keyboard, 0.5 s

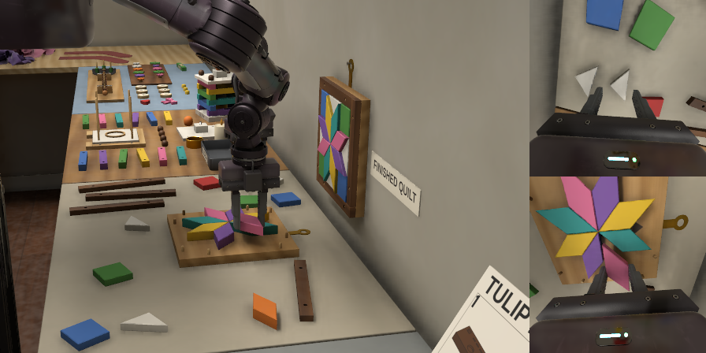R -26 537 1316, 0 100 0, 97 0 22, 37. L -35 544 1692, 0 100 0, -89 0 -45, 54. Base. Camera 600, 0 32 95, 100 -1 0

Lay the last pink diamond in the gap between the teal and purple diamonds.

R> f1 s2 x6 L> r1 s2
